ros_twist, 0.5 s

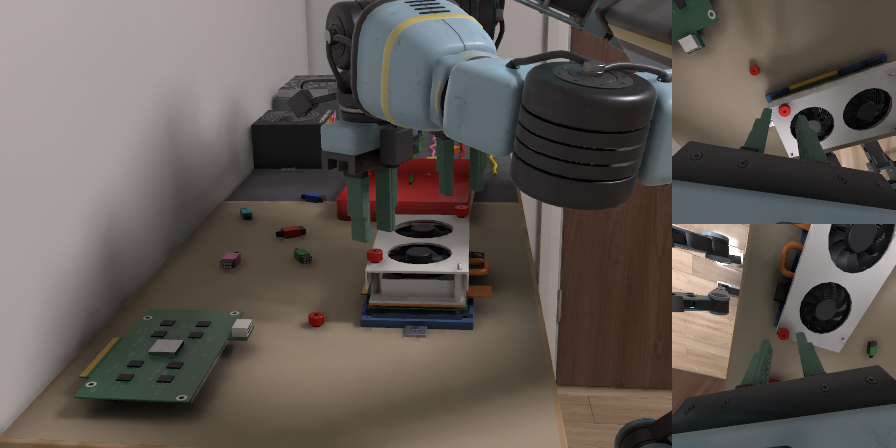R 420 -12 109, 1 0 -100, 91 42 1, 33. L 533 148 108, 0 0 -100, -63 -77 0, 33. Base. Camera 537 1070 409, 4 -95 -31, -100 -3 -4

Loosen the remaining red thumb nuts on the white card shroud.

right_twist: {linear: {x: 0.000, y: 0.000, z: -0.054}, angular: {x: 0.00, y: 0.00, z: 0.00}}
right_gripper: {position: 0.033}
left_twist: {linear: {x: -0.002, y: 0.000, z: -0.054}, angular: {x: 0.00, y: 0.00, z: 0.00}}
left_gripper: {position: 0.033}
cmd_vel: {linear: {x: 0.000, y: 0.000}, angular: {z: 0.000}}
